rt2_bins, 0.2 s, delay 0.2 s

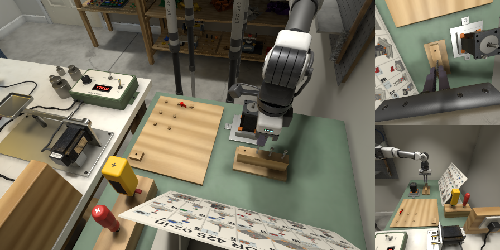R 738 311 129, 0 1 -100, -100 0 0, 7. Base. Camera 1103 255 612, -58 -23 -78, -29 96 -7

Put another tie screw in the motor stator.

0 109 119 153 128 128 143 255 128 128 128
